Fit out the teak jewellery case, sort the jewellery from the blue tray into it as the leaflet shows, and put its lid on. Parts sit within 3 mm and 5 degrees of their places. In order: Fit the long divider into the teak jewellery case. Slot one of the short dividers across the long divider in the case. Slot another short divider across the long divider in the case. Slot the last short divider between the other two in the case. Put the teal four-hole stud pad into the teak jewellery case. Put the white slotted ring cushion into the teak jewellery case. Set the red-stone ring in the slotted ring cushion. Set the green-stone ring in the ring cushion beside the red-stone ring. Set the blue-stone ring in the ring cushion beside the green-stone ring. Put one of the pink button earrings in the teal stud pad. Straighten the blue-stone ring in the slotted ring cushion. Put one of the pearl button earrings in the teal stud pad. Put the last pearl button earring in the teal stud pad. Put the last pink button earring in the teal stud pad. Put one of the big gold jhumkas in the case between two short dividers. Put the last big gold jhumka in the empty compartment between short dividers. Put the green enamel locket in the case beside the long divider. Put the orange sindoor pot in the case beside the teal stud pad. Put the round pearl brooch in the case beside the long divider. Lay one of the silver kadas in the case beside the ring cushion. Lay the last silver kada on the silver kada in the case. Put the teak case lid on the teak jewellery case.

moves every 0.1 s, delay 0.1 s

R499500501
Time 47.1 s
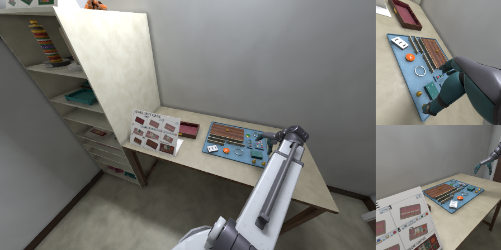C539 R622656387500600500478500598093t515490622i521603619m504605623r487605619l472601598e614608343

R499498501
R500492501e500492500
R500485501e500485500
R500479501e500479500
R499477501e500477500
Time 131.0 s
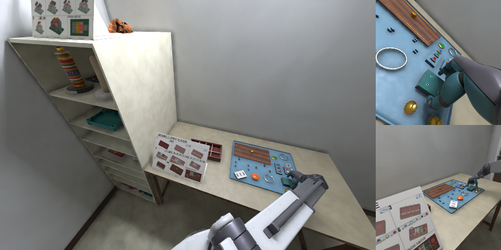C539 R681723365500600499527501596038t515508622i515586622m507536587r492532578l482532570e656665327

hold
hold
hold
Rt500501500i500491501
Rt500503500i500489501
Ri500491500
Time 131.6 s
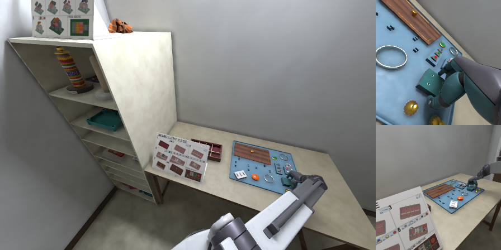C539 R681725365500600499527501596036t515509622i515582623m507536587r492532578l482532570e656666327

Rt500503500i500503500
Rt500499500i500505500
Rt500505500i500497500m500500499r500499499
Rt501513498i501485499m500498496r500499496l501499496
Rt501519497i501480498m500498496
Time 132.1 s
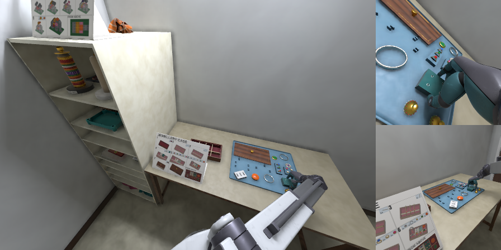C539 R681725365500600499527501596031t515512622i515579623m507536586r492531578l482532570e656666327

Rm500498496r500499496l502499496
Rt501520496i502481497m500498496r500499496l502500496
Rm500498496r500499496
Rm500499496r500499496l501499496
Rt501518497m500499496r500499496l500499496
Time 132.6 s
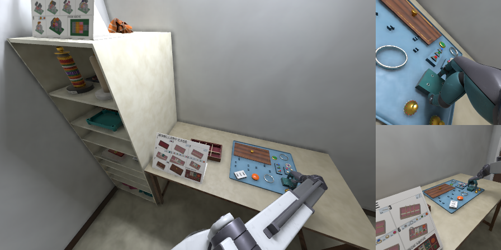C539 R681725365500600499527501596026t515515622i516578623m507533580r492530572l484531563e656666327

Rm500499496r500499496
Rm500499496r500499496l500500497
R499498500i501479497m500499496r500499496
R499494500
R499486501m500500497r500500496l500501499
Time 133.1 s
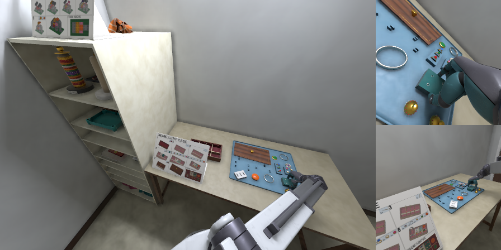C539 R681725365500600499527501596025t515514622i515578623m507532574r492528567l483530558e656666327

R498475501
R491467505500497500500
R480465512500493500500t501519496m500501498r500501498l501500500
R468472520500490500500
R459486525500487500500
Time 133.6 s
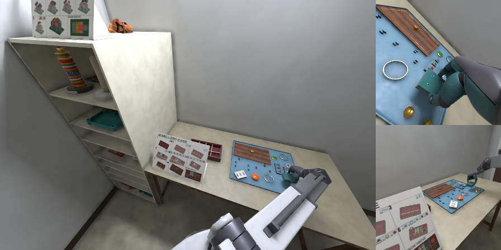C539 R675710369500600500520500598026t515514622i514577623m507532571r492529564l483531557e653654329

R454496528500485500500
R452500529500484500500
R452500529500484501500
R452500529500484501500
R452500529500484501500
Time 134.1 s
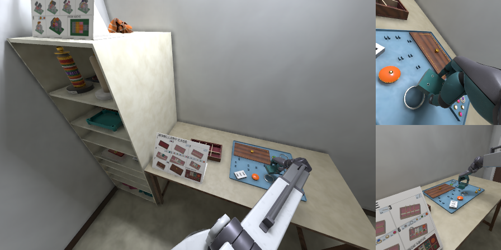C539 R651708383500600499492501600026t515514622i514577623m507532570r492529564l483531556e638651340

R452500529500484501500
R453500529500485500500
R452500529501485500500t500519496
R452501529501484501500
R453501529500484501500
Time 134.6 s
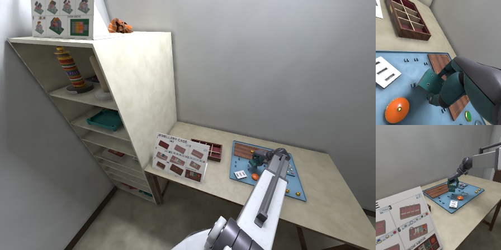C539 R625707398501600499464501593026t515514622i514577623m507532570r492529564l483531556e623651355

R453500529500484501500
R453500529500485501500
R453500529500485501500
R452500530501484501500
R452500529501484501500
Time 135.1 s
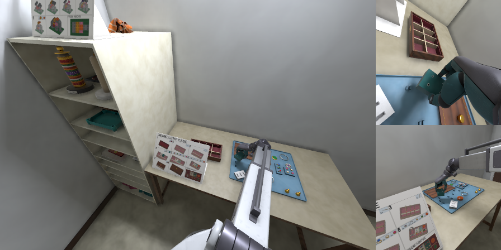C539 R602708412501600499441501581026t514514622i514577623m507532570r492529564l483531556e608651372

R453500529500485500500
R453500529500485500500
R453500529500485501500
R453500529500484501500
R453500529501484501500
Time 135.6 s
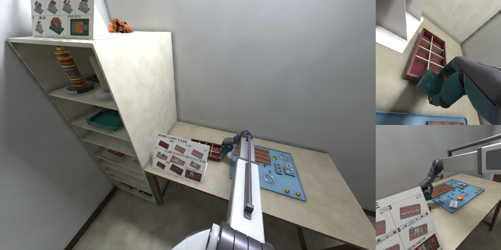C538 R574710433501600499418501558026t514514622i514577623m507532570r492529564l483531556e590654396

R453500529501485501500
R453500529500485501500
R458502526500486500500
R466507521500489500500
R477509514500493501500
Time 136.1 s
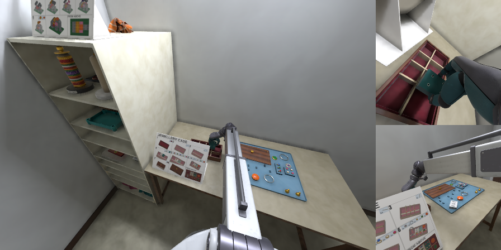C538 R550711447501600500406501533026t514514622i514577623m507532570r492529564l483531556e572655416

R488508508500496501500
R495505503
R498502501t500519496i504479497
hold
hold
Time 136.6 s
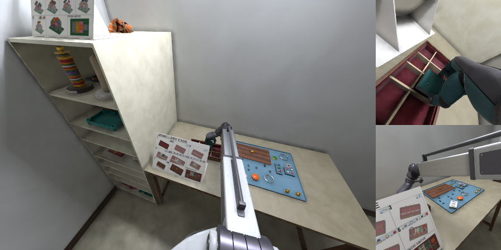C538 R545714450500600499404500528026t514514622i515578623m507532570r492529564l483531556e567658422

hold
hold
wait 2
Rt503518496i501480497
hold
R501500500
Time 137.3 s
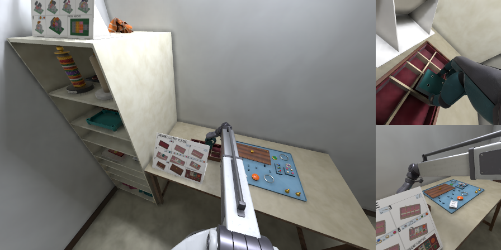C538 R545714450500600500404500528026t513514622i516578623m507532570r492529564l483531556e567658422

hold
hold
hold
R500504500500502499500
R499508500499504499500t503519496
R499508500499504500500
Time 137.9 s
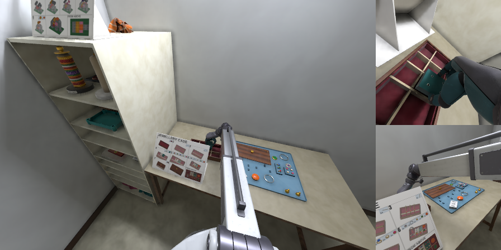C538 R545715450501600499405501530026t514514622i516578623m507532570r492529564l483531556e567658422

R500507500
R501505500
R501504501
R499503502
R498503502
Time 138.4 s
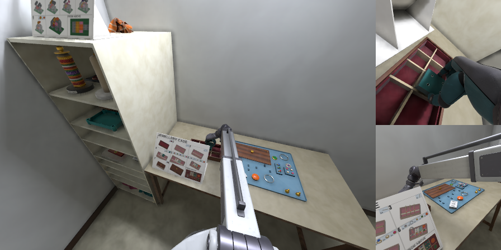C538 R545718450500600499406501533026t515514622i516577623m507532570r492529564l483531556e567661422

R499503501
R501504500
R501506500500500500500
R500508500
R500510500
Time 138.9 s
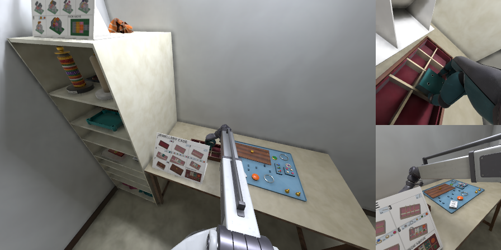C538 R545719450501600499406501533025t515515622i516578623m507532570r492529564l483531556e567662422

R500511500t502516497
hold
hold
hold
R500500500
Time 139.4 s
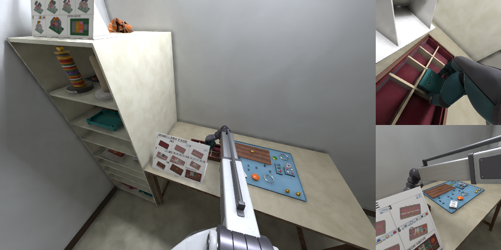C538 R545722450501600498406501533025t515516622i516579623m507532570r492529564l483531556e566664422

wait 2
Rt501509499i500489500
Rt500501500i500501500r500500501
Rt500499500r500500501
Rr500500499
Rt500499500i501500500r500500499
Rt500499500i500501500
Rt500495500i500504500
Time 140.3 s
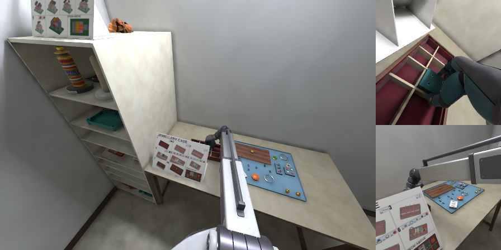C538 R545722450501600499406501533028t515514622i516581623m507532570r493529565l483531557e567665422

hold
Rt500498500m500500504r500500502l500500502
Ri499500500m500502509r499501507l499500505
Rr499501505l500499507
Rm500503509r499500504l499501509
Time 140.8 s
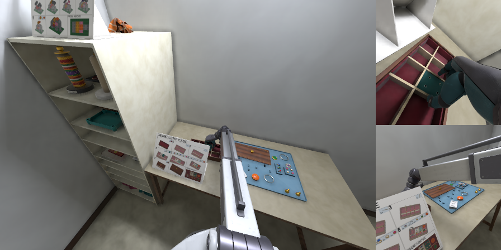C538 R545722450501600499406501533034t515510622i516585623m507533576r492529569l483531560e567665422

Rm500502508r499502507l499501505
Rm499502507l500501505
Rr500501503
R500496500t500498500i500502500m500501502r500501502l500501504
R501488499m500500501
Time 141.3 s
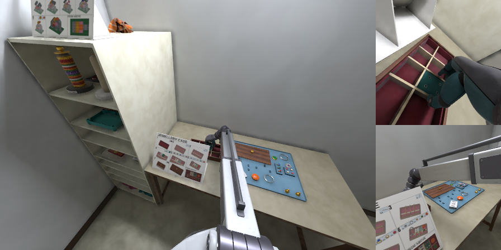C538 R545722450501600499406501533035t515510622i515585623m506536585r491531576l482531567e567665422

R507481493500503500500m500500501r500500501
R515479483500508500500
R524484472500512500500
R531492464500516500500l501500501
R535498460500518500500
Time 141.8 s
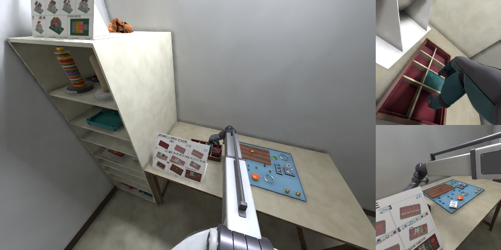C538 R551714443500600499409501543038t515509622i515586623m506536587r491531578l482532570e571657412

R537501458500518500500
R537501458500518500500
R536500459500518500500
R536500459500519499500
R536501459499518499500
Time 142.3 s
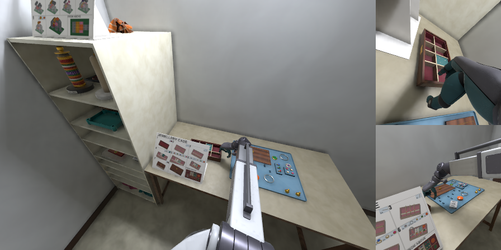C538 R573713418499600500432500573038t515508622i515586623m506536587r491531578l482532570e583656382

R536501459499518499500
R537500459500518499500
R537501459500518499500
R536503459499519500500
R531508465499516500500
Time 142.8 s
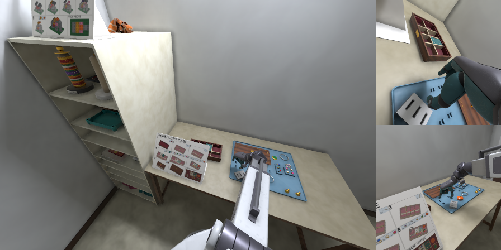C539 R593711391499600500460499592038t515508622i515586623m506536587r491531578l482532570e593653351

R524515474500512499500
R516517484499508499500
R508513492499504499500
R503507497
R501503500
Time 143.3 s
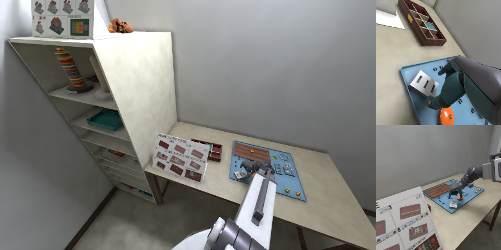C539 R602717381499600500476500597038t515508622i515586623m506536587r491531578l482532570e597658337

hold
hold
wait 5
R496503500500501500500
R493506500
R491510500
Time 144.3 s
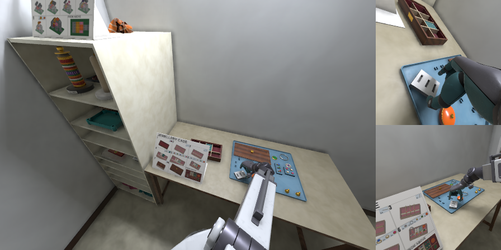C539 R601718380500600500477500597038t515508622i515586623m506536587r491531578l482532570e597658337

R492514500
R495515500
R498512501
R499509501
R499506501
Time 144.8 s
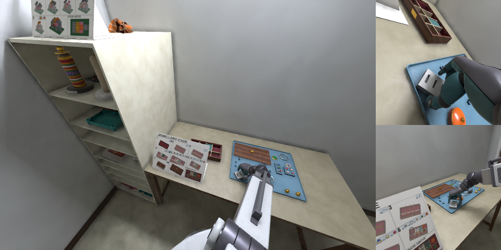C539 R599725380500600500477500597038t515508622i515586623m506536587r491531578l482532570e594664337

R500503501
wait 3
Rt500503500i500496500
Rt500504500i500494500
Rt500504500i500496500
Ri500495500
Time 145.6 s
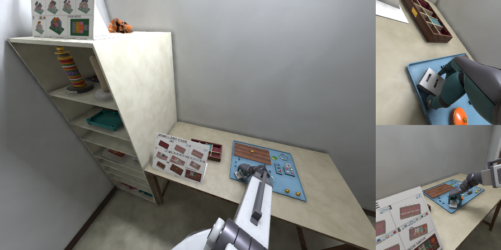C539 R599726380500600500477500597036t515509622i515584623m506536587r491531578l482532570e595665337

Ri500493500
Rt500501500
Rt500499500i500498500
Rt500508499i500493500m500500499r500500498l500500499
Rt501515498i501486499m500498496r500499496l501499497
Rt501519497i501482498l502499496
Ri502482498m500498496r500499496l502499496
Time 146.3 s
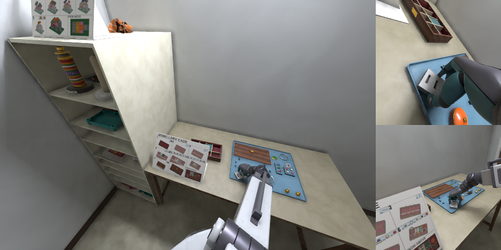C539 R599726380500600500477500597029t515513622i515577623m506536585r491531577l482532569e595665337

Rt501520496i502480497m500498496r500499496l502500496
Rm500498496r500499496l501499496
Rm501499496r500499496l501499496
Rt501519496m501499496r500499496l501499496
R499498501m500499496r500499496
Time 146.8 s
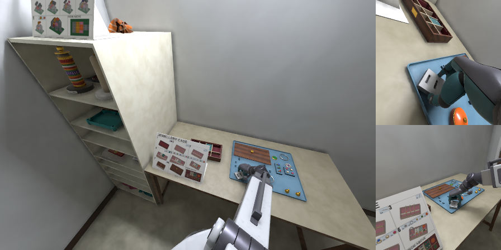C539 R599726380500600500477500597026t515514622i515577623m506533579r492529572l484530562e595665337

R499495501m500499496r500499496l500500498
R500488500m500499496r500499496
R500478500
R500473501m500500497r500500496l500501499
R499473501
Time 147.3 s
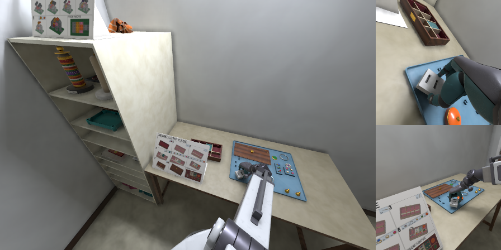C539 R599719380500600500477500597025t515514622i515577623m507531573r492528567l483530559e594660336

R499481501
R500492501m500501498r500501497l501501500
hold
R500500501
hold
B500498500
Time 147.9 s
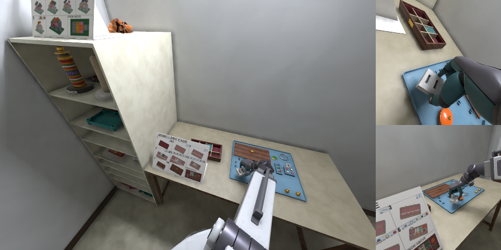C539 R599712380500600500477500597026t515514622i515577623m507532570r492529564l483531556e594654336

B499491500
B498481500
B497471500
B497462500
B496454500
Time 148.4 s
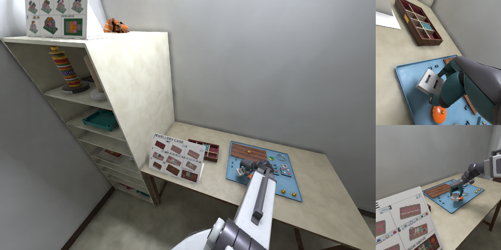C539 R601713377500600500478500597026t515514622i515577623m507532570r492529564l483531556e594654333

B495448500
B494443500
B494440499
B495439499
B495440500
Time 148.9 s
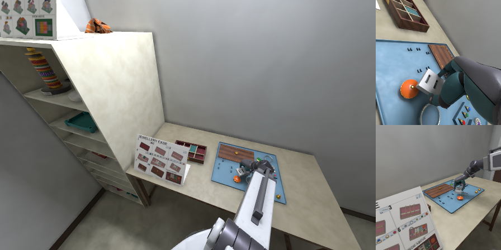C539 R604715384500600500478500598026t515514622i515577623m507532570r492529564l483531556e595656339

B495443500
B495447500
B495454500
B496461500
B497469500
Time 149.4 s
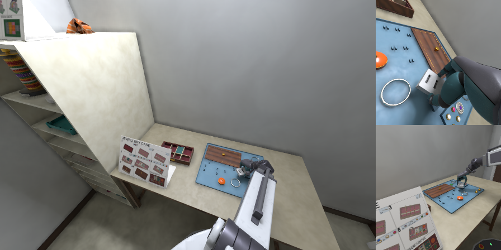C539 R605714379500600500478500598026t515514622i515577623m507532570r492529564l483531556e597655335

B498479500
B499490500
hold
hold
hold
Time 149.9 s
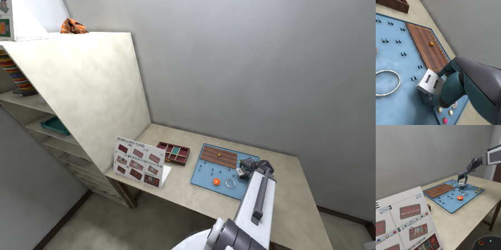C539 R601712380500600500476500597026t515514622i515577623m507532570r492529564l483531556e597654336

hold
hold
hold
R493496504500499500500
R484492507500497500500
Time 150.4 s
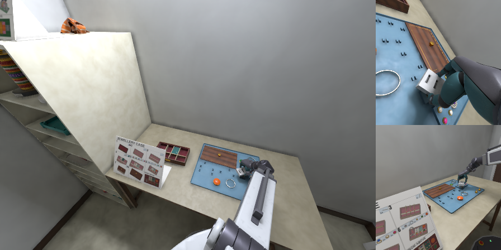C539 R603713377500600500479500598026t515514622i515577623m507532570r492529564l483531556e597655333

R472493512500494500500
R462496516500492500500
R454498520500490500500
R449499522500489500500
R448500523500489501500
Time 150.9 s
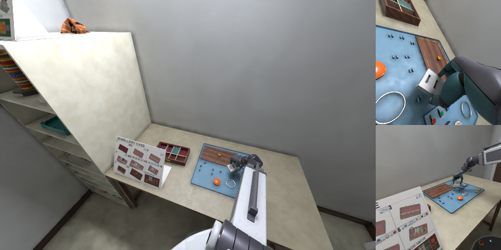C539 R584710385501600500465500594026t515514622i515577623m507532570r492529564l483531556e587652340

R448500523500489501500
R447500523500489501500
R447500522500489501500
R448500522501489501500
R447500523501488501500
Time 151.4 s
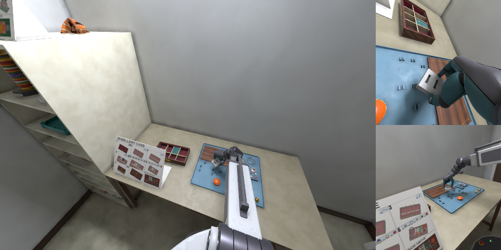C539 R557710397501600499447501585026t515514622i515577623m507532570r492529564l483531556e568652353

R447500523500488501500
R448501523500489501500
R447501523500489501500
R447500522500489501500
R448500522501489501500
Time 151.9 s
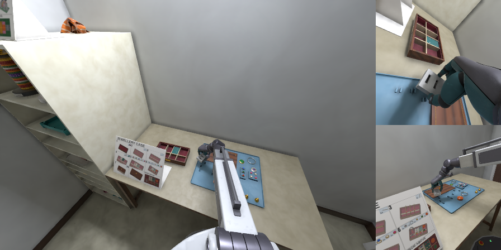C539 R529711409501600499430501572026t515514622i515577623m507532570r492529564l483531556e549653367

R448500523501489501500
R447500523500489501500
R448500523500489501500
R448500523500489501500
R448499523500489501500t500519496i502479497
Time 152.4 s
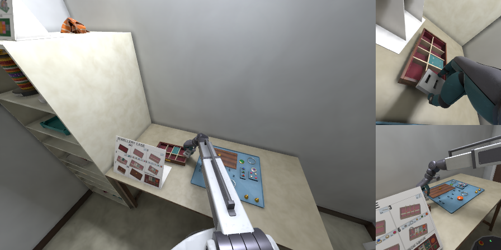C539 R501711421501600499417501556026t515514622i515577623m507532570r492529564l483531556e529653384

R448499522500489501500
R448500522501488501500
R448500523501489501500
R450501522500489501500
R457504519500491501500
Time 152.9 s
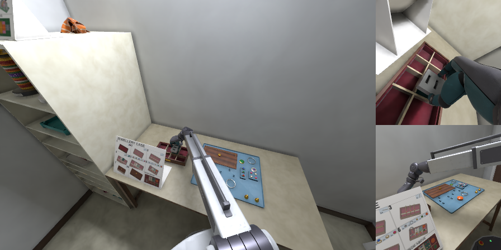C539 R473711434501600500407501537026t514514622i515577623m507532570r492529564l483531556e507654401

R468508514500493501500
R481508509500496501500
R491506505500498501500
R497503502
hold
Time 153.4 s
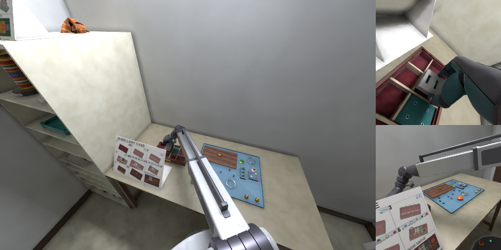C539 R460714439500600499404501528026t514514622i515577623m507532570r492529564l483531556e494657412

hold
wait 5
R501500500
R502500500
hold
hold
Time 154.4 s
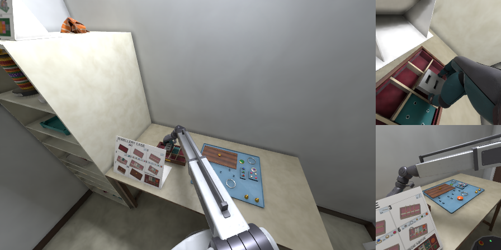C539 R460714439500600500404500529026t514514622i515577623m507532570r492529564l483531556e494658412

hold
R503503502500502500500t502519496
R505506503499503500500
R504507502499502500500
R502506501500501500500
R502505501
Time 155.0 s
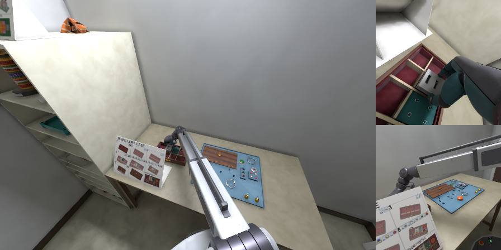C539 R462717440500600499405501531026t515514622i515577623m507532570r492529564l483531556e495660412

R502504501
R500503502
R499502502
R500502501
R501503500
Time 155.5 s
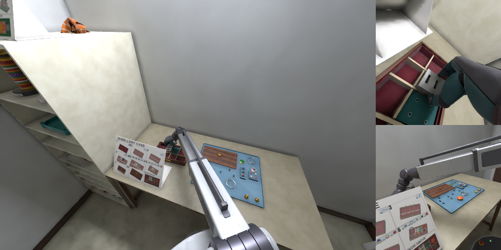C539 R462719440500600499405501532026t515514622i515577623m507532570r492529564l483531556e495661412

R501505500
R500507500
hold
hold
hold
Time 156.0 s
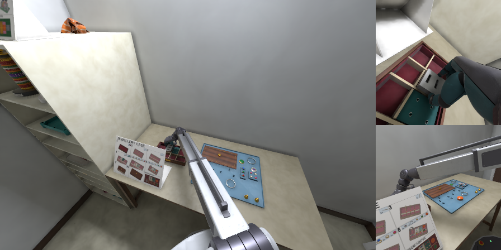C539 R462719440501600499405501532025t515515622i515578623m507532570r492529564l483531556e495662413

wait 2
R501503501
R501500501
R500497500
R500495500
R500493501
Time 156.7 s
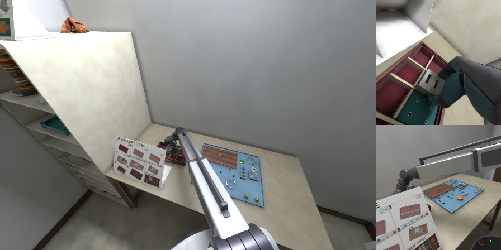C539 R462718440501600499405501532026t515514622i515578623m507532570r492529564l483531556e495661412

R501492501
R501492500
R501493500
R501496500
hold
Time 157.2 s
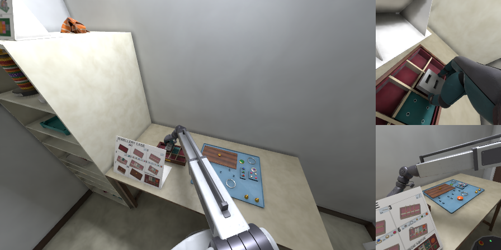C539 R462714440500600499405500532026t515514622i515578623m507532570r492529564l483531556e495658412

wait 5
R500503500
R500507500501500501500
R500508500
R501506500500499501500
R501504500
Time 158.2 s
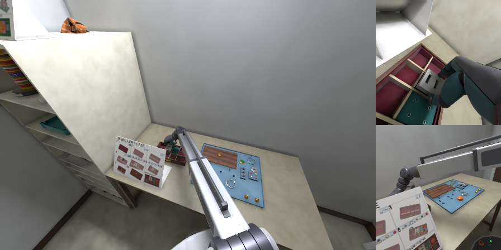C539 R462717440499600500405500532026t515514622i515578623m507532570r492529564l483531556e496660411

R501504501
R500503502
R499502502
R500502501
R502503500
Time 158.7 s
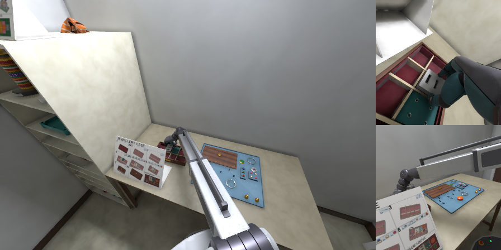C539 R462719440499600499405499531026t515514622i515578623m507532570r492529564l483531556e496662412

R502504500
R501504500
R500503500
hold
hold
